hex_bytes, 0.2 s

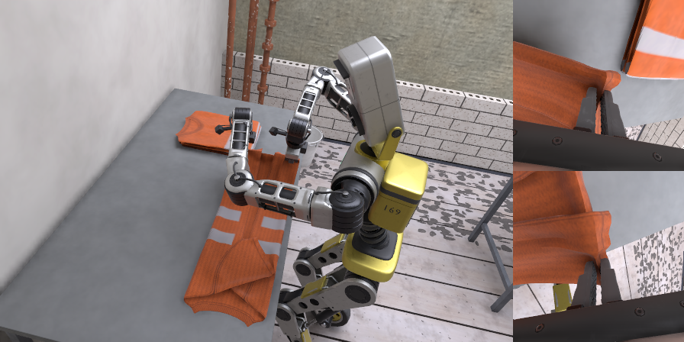R 219 833 1105, 8 92 39, 18 -40 90, 8. L 34 835 1143, 8 92 39, 19 -39 90, 8. Base. Camera 1778, 6 63 77, 99 -10 0

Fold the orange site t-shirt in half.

7FD8B77357357FC7FCF118008B673772280C803F21800800800
